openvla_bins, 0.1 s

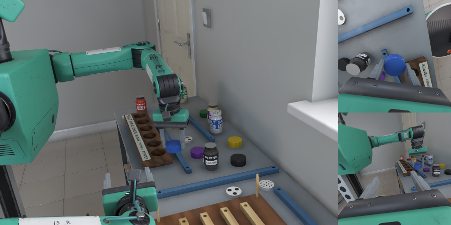R -99 153 801, -17 -36 92, 98 -14 12, 84. L 16 108 1127, 10 92 38, -96 -2 29, 53. Base. Camera 639, -9 -92 -38

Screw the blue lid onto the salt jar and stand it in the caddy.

128 128 128 128 128 128 195 138 113 144 127 117 124 99 128 128 128
